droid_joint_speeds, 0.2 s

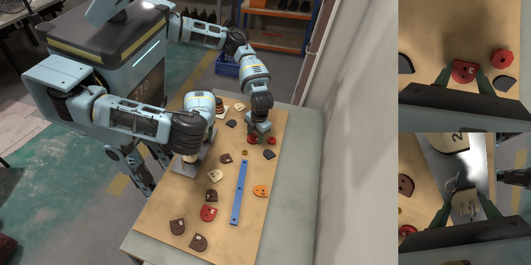R joints 92 -2 -114 105 -104 69 -159, 266 62 50, 0 0 -100, -100 1 0, 69. L joints 84 27 -101 81 78 -70 -65, 487 150 24, 0 0 -100, 84 -55 0, 54. Torso joints 508. Base. Camera 546 -603 840, -27 62 -73, 93 37 -4

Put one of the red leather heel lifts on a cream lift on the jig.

[0.03, 0.01, 0.03, 0.03, 0.03, 0.02, 0.00, 0.33, 0.03, 0.02, 0.01, 0.04, 0.01, -0.03, 0.01, 0.59, 0.000, 0.000, 0.000, 0.00]
